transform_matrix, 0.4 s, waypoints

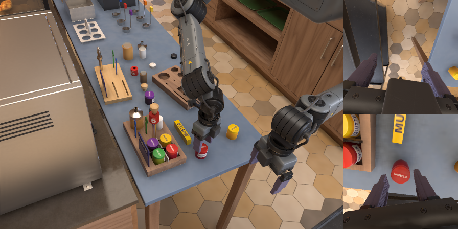R 318 64 69, 0 0 -100, -92 -39 0, 52. L 255 298 179, 0 0 -100, 0 -100 0, 94. Base. Camera 698 591 851, -30 -64 -71, -92 38 5
right matrix: 0.392 -0.920 -0.001 0.318 -0.920 -0.392 -0.002 0.064 0.001 0.002 -1.000 0.069; gripper: 0.052
left matrix: 1.000 0.000 0.000 0.255 0.000 -1.000 0.000 0.298 0.000 0.000 -1.000 0.179; gripper: 0.094
base: 0.000 0.000 0.000

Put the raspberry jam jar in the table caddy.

right matrix: 0.385 -0.923 -0.001 0.318 -0.923 -0.385 -0.002 0.065 0.001 0.002 -1.000 0.046; gripper: 0.061
